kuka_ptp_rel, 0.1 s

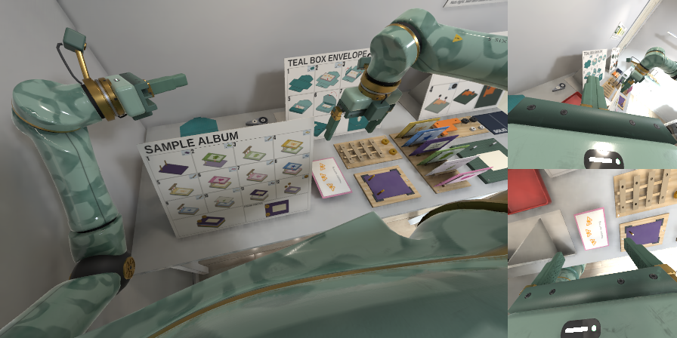R joints 92 84 -88 124 -126 109 14, 354 -385 222, -1 -1 -100, -15 -99 1, 110. L joints 36 -1 -10 109 -142 91 -46, 512 -10 357, 33 -93 -15, -90 -35 26, 0. Torso joints 362. Base. Camera 122 -25 584, 50 -19 -85, -36 -93 0

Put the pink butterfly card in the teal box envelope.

R: PTP_REL {A1 -1.97, A2 0.29, A3 2.64, A4 0.33, A5 -0.23, A6 0.52, A7 -0.26}
L: PTP_REL {A1 1.27, A2 -0.02, A3 0.01, A4 0.55, A5 -0.47, A6 0.74, A7 1.06}
SET_torso({t1 -8.2})
